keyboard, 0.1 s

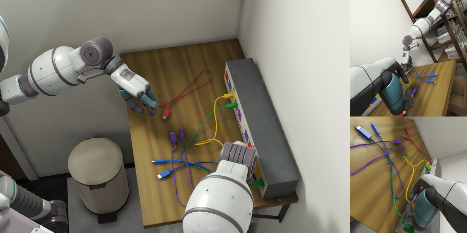R 213 1161 624, 46 88 -9, -17 19 97, 6, tips 24 40 133, 26 77 135, 9 54 91. L -98 1106 812, 36 89 -30, -75 46 47, 9, tips 24 -38 133, 26 -79 135, 9 -55 93. Base. Camera 1205, -1 81 59, 100 1 0

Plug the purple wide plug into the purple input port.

R> a2 r7 s5 thumb 0 1 0 L> d14 f6 i1 q5 j5 x1
